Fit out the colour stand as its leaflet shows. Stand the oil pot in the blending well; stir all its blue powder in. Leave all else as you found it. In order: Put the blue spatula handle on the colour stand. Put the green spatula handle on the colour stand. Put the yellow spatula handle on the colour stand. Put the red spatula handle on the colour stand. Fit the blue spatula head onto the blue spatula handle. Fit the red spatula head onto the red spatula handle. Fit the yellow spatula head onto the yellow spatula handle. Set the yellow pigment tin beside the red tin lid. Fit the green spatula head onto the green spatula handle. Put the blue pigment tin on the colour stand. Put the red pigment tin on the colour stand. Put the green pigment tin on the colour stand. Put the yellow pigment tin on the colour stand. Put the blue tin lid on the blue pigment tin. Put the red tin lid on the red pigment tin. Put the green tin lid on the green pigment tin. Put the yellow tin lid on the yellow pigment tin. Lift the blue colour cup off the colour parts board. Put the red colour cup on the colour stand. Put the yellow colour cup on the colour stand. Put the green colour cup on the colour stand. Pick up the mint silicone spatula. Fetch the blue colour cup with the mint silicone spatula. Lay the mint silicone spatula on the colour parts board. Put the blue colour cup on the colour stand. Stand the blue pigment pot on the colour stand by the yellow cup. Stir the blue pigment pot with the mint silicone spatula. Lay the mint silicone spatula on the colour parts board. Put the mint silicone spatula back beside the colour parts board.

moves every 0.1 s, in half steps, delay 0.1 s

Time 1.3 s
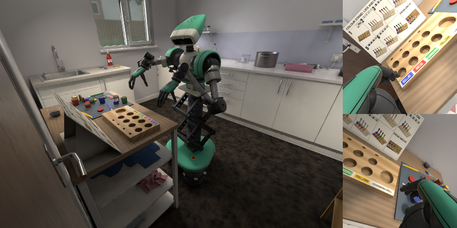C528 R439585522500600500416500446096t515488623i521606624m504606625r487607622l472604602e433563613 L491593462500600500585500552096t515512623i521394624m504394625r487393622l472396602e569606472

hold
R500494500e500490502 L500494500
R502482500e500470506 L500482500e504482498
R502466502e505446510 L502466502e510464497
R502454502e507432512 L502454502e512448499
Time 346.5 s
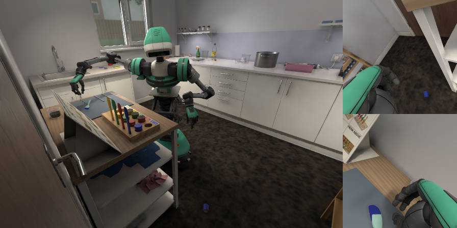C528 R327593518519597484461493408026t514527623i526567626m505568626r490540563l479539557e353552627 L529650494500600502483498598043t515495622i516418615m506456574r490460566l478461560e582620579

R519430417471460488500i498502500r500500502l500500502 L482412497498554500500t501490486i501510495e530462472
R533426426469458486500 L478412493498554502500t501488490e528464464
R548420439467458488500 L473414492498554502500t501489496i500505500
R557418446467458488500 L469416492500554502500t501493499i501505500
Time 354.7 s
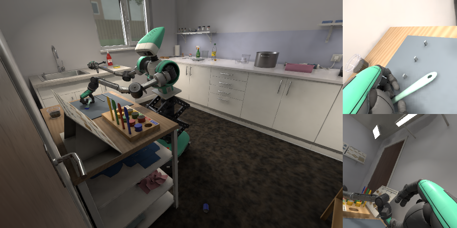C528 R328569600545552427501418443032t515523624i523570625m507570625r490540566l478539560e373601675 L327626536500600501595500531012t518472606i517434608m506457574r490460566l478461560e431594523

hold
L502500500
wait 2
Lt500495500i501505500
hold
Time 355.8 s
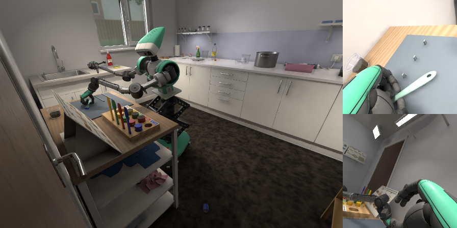C528 R328569600545552427501418443032t515523624i523570625m507570625r490540566l478539560e373601675 L327627536500600501595500531003t518467606i518441608m506457574r490460566l478461560e431594523

Lt500496500
Lt500499500i501505500
Lt500499498i500502498m500500499
Lt501495497i501505497m500500497r500500497l501500498
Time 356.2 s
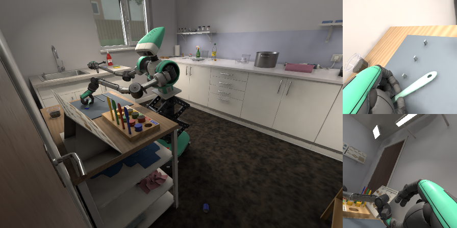C528 R328569600545552427501418443032t515523624i523570625m507570625r490540566l478539560e373601675 L326626536500600501595500531001t518466607i519443608m506457574r490460566l478461560e431594523

Lt501492495i501507495
Li501506497m500500497r500500497l501500497
Lt501492497i501507497m500500497r500500497l501500497
Lm500500497r500500497
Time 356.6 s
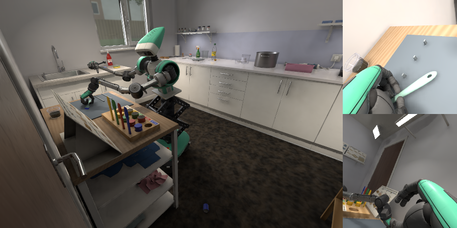C528 R328569600545552427501418443032t515523624i523570625m507570625r490540566l478539560e373601675 L326627536500600501595500531000t518465605i519444607m506457571r490460563l479461557e431594523

Lm500500497r500500497l501500498
Lm500500497r500500497l500500498
hold
Lm500500497r500499497l500500498
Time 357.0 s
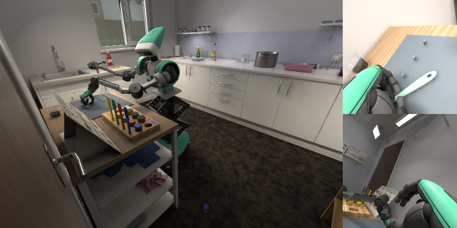C528 R328569600545552427501418443032t515523624i523570625m507570625r490540566l478539560e373601675 L327627536500600501595500531000t518465606i519444607m506457566r490460559l479461554e431594523

hold
Lm500500497l500499498
hold
Lm500499498r500499499l500499499
hold
L500496500
L502488500m500499500r499498499l500499499
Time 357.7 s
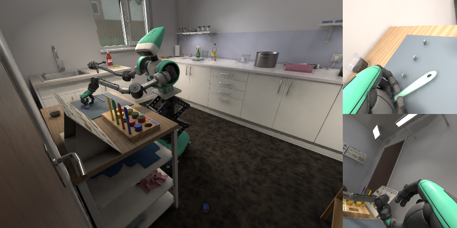C528 R328569600545552427501418443032t515523624i523570625m507570625r490540566l478539560e373601675 L327627536500600501595500531000t518465606i519444607m506456563r490459557l478460552e431594523

L500480500
L500474500
L500470502
L502470502e497480492
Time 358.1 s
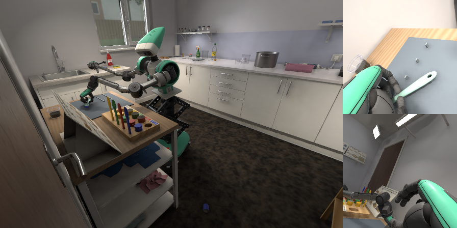C528 R328569600545552427501418443032t515523624i523570625m507570625r490540566l478539560e373601675 L327622536500600501595500531000t518465606i519444607m506455563r490457556l478459551e431592523

L500476500e497478490
L500484498e499482490
Le500490496
L502496500
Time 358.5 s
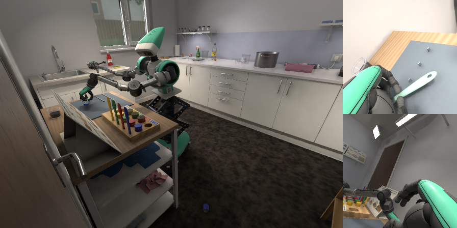C528 R328569600545552427501418443032t515523624i523570625m507570625r490540566l478539560e373601675 L326619536500600501595500531000t518465606i519444607m506455563r490457556l478459551e430588521

hold
hold
hold
L502494500500506502500
L504488502502512504500
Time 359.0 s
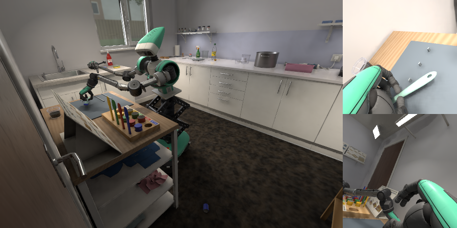C528 R328569600545552427501418443032t515523624i523570625m507570625r490540566l478539560e373601675 L327619536500600501595500530000t518465606i519444607m506455563r490457556l478459551e431588521

L508484503504518506500
L511484507507524508500
L514482507507530510500
L517478511509534511500
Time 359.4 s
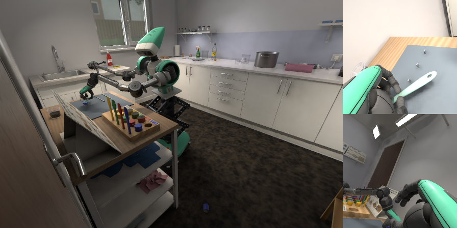C528 R328569600545552427501418443032t515523624i523570625m507570625r490540566l478539560e373601675 L328616537496600504599504517000t518465606i519444607m506455563r490457556l478459551e434591517

L521478511509534511500
L521478511509536511500
L521480513509536511500
L521480513509536511500
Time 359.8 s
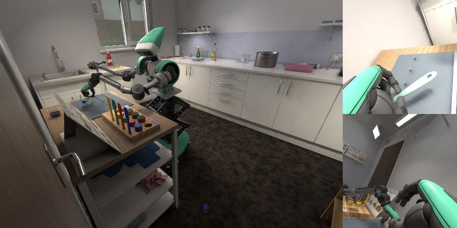C528 R328569600545552427501418443032t515523624i523570625m507570625r490540566l478539560e373601675 L332612540490599511599511493000t518465606i519444607m506455563r490457556l478459551e438594512

L521482513511536511500
L521482513511538511500
L523482513509538511500
L523482513509536511500
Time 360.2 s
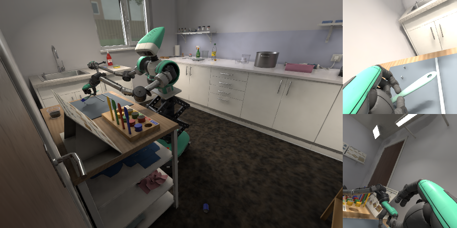C528 R328569600545552427501418443032t515523624i523570625m507570625r490540566l478539560e373601675 L336608543486597521593520469000t518465606i519444607m506455563r490457556l478459551e441597510

L521482515509536511500
L521482515511536511500
L521482515511538511500
R500500498 L521482513509538511500e496498502
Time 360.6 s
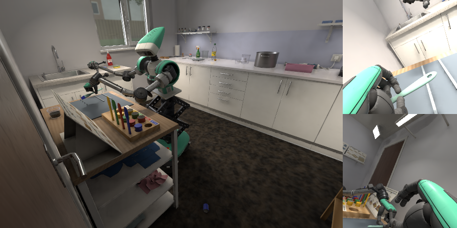C528 R328569600545552427501418443032t515523624i523570625m507570625r490540566l478539560e373601675 L340604546484594530580530449000t518465606i519444607m506455563r490457556l478459551e442599511

R499502490 L521482513509536511500e494494504
R499506478 L521482513509536511500e490494507
R498510464 L521482515509536511500
R495516454 L521484515509538511500
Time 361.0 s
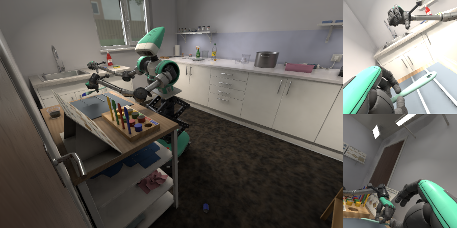C528 R328570597546552427501418443032t515523624i523570625m507570625r490540566l478539560e372602673 L344601549486591540562540432000t518465606i519444607m506455563r490457556l478459551e440598512

R492516446 L519482513509538511500
R492518438 L519482515509538511500
R494520432500498500500 L519480515509536511500
R493522430 L519480515509536511500
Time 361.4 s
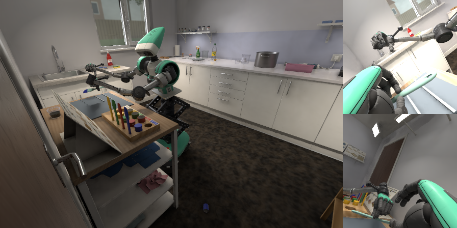C528 R327573586546552428501418442032t515523624i523570625m507570625r490540566l478539560e370603665 L348597553490587548539548421000t518465606i519444607m506455563r490457556l478459551e436595515

R493520430 L519480513509536511500
R494520434 L517480513509534509500
R496520442 L515482511507532508500
R499518452 L513484509507526508500e481462515
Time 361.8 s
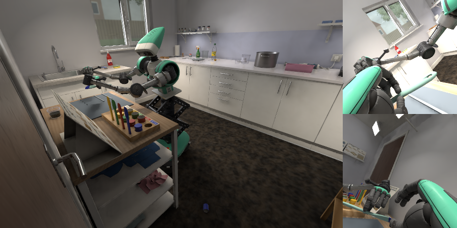C528 R326578572547552428502418442032t515523624i523570625m507570625r490540566l478539560e368603655 L352593555496583555515555418000t518465606i519444607m506455563r490457556l478459551e431589520

R502514464 L511484507504518506500i502508495l500499500e488468507
R502508476 L506486506502510504500e494478500
R503506486 L504490504500506502500e496486498
R501504492 L502494502500504500500e498490496
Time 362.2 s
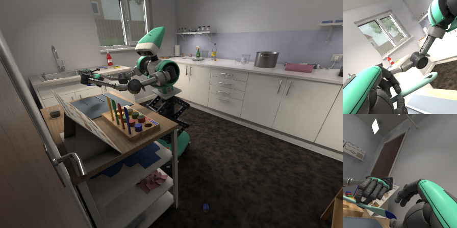C528 R326580565547552428502418443032t515523624i523570625m507570625r490540566l478539560e368604652 L354590557499582558504558418000t518465606i520444607m506455563r490457556l478458551e430584520

Le500492496
hold
R502498500 L502498500
hold
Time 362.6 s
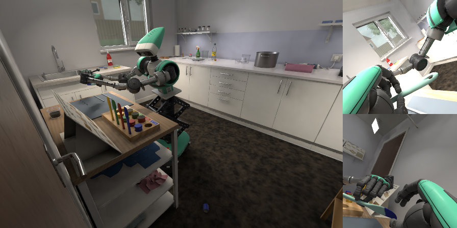C528 R326581564546552428502418443032t515523624i523570625m507570625r490540566l478539560e368604652 L354590557500582558503558418000t518465606i520444607m506455563r490457556l478458551e430583520

hold
L500498500
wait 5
R500498502
hold
hold
hold
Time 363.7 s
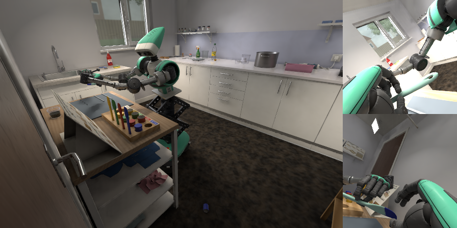C528 R326581565546552428502418443032t515523624i523570625m507570625r490540566l478539560e368604652 L354589557500582558503558418000t518465606i520444607m506455563r490457556l478458551e430583520

R510500493508502501500i500501500
R519500485518506501500t500505500i500498500m499498500r500500499l501500499e497490522
R525504478522506503500t500501500i500499500r499500500l501500500
R524508476520506503500t500503500
